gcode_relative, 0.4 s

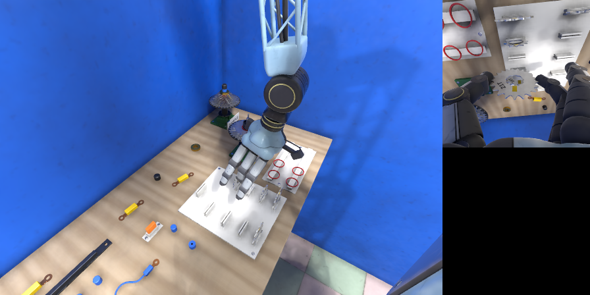R 534 -39 102, 16 11 -98, -29 95 6, 83, tips 0 -57 176, 30 99 175, 0 49 178, -30 100 175. Camera 184 282 597, 64 -39 -66, -53 -85 -1

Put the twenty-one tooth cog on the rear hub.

G91 G1 X13.7 Y-9.8 Z18.5 A18.2 B-1.8 C-19.7 S68.7
M100 (ring) 0.0 -2.4 1.0
